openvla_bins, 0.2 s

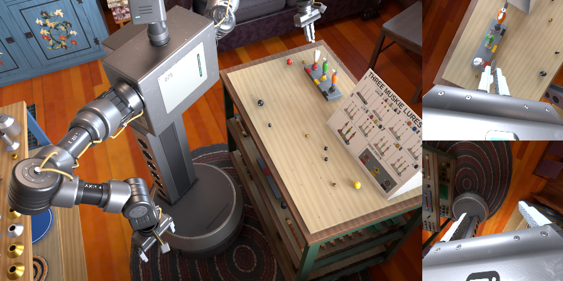R -165 320 1176, 9 60 80, -64 65 -41, 110. L 445 -463 1697, 29 79 54, -82 49 -28, 11. Base. Camera 1355, -9 -60 -80

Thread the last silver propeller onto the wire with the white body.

128 128 128 128 128 128 255 145 117 125 131 146 152 0 128 128 128
